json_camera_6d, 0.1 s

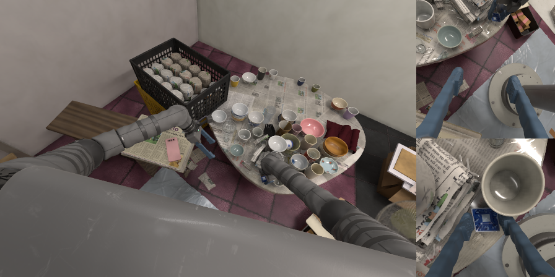R 331 228 986, 17 47 87, 25 83 -49, 42. L 14 48 834, 54 56 62, -4 76 -65, 76. Camera 991, 0 -51 -86
{"right": {"position": [0.331, 0.228, 0.986], "rotation": [0.953, -0.304, -0.019, 0.255, 0.831, -0.494], "gripper": 0.042}, "left": {"position": [0.014, 0.048, 0.834], "rotation": [0.840, -0.332, -0.430, -0.035, 0.756, -0.653], "gripper": 0.076}}

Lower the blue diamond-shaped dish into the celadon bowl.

{"right": {"position": [0.331, 0.228, 0.986], "rotation": [0.953, -0.304, -0.020, 0.254, 0.831, -0.495], "gripper": 0.032}, "left": {"position": [0.014, 0.048, 0.834], "rotation": [0.840, -0.332, -0.430, -0.035, 0.756, -0.653], "gripper": 0.076}}
